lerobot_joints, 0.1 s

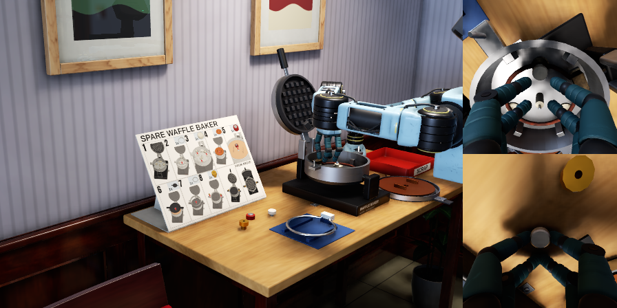R joints 80 34 -96 74 -95 76 -10, 555 -192 15, 1 0 -100, -62 -78 -1, 18, tips 19 -17 130, 19 18 130, -19 5 130, -19 -5 130. L joints 92 15 -90 76 -88 91 31, 518 29 147, 0 0 -100, 86 -50 0, 23, tips 19 21 130, 19 -19 130, -19 -19 130, -19 19 130. Torso joints 666. Base. Camera -495 1502 664, 68 -68 -28, -71 -71 1
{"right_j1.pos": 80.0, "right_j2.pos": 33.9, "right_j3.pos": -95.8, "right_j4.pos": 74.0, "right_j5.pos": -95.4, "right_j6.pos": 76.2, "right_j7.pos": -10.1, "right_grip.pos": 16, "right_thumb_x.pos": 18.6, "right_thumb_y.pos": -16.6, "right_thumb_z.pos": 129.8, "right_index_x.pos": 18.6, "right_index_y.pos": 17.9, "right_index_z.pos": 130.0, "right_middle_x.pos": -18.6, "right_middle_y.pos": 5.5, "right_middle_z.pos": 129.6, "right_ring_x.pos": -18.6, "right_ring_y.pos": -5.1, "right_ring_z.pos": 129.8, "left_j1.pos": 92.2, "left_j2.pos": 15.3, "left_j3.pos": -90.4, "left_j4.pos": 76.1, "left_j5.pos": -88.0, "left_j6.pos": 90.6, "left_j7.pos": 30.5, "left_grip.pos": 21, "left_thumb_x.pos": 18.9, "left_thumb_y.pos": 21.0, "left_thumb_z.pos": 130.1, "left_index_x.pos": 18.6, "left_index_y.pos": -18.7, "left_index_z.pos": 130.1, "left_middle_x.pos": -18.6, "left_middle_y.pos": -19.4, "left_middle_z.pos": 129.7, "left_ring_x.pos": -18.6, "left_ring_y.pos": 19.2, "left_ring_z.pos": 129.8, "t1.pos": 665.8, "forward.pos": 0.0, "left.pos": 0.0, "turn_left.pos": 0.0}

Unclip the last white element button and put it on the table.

{"right_j1.pos": 79.9, "right_j2.pos": 33.8, "right_j3.pos": -95.8, "right_j4.pos": 73.8, "right_j5.pos": -95.3, "right_j6.pos": 76.2, "right_j7.pos": -10.2, "right_grip.pos": 3, "right_thumb_x.pos": 18.6, "right_thumb_y.pos": -4.5, "right_thumb_z.pos": 125.5, "right_index_x.pos": 18.6, "right_index_y.pos": -1.4, "right_index_z.pos": 122.1, "right_middle_x.pos": -18.6, "right_middle_y.pos": -12.6, "right_middle_z.pos": 119.4, "right_ring_x.pos": -18.6, "right_ring_y.pos": 13.3, "right_ring_z.pos": 119.4, "left_j1.pos": 89.9, "left_j2.pos": 15.0, "left_j3.pos": -91.8, "left_j4.pos": 76.1, "left_j5.pos": -89.7, "left_j6.pos": 88.0, "left_j7.pos": 30.8, "left_grip.pos": 29, "left_thumb_x.pos": 18.9, "left_thumb_y.pos": 24.5, "left_thumb_z.pos": 130.6, "left_index_x.pos": 18.6, "left_index_y.pos": -24.2, "left_index_z.pos": 130.8, "left_middle_x.pos": -18.6, "left_middle_y.pos": -23.6, "left_middle_z.pos": 130.4, "left_ring_x.pos": -18.6, "left_ring_y.pos": 24.4, "left_ring_z.pos": 130.5, "t1.pos": 665.8, "forward.pos": 0.0, "left.pos": 0.1, "turn_left.pos": 0.0}
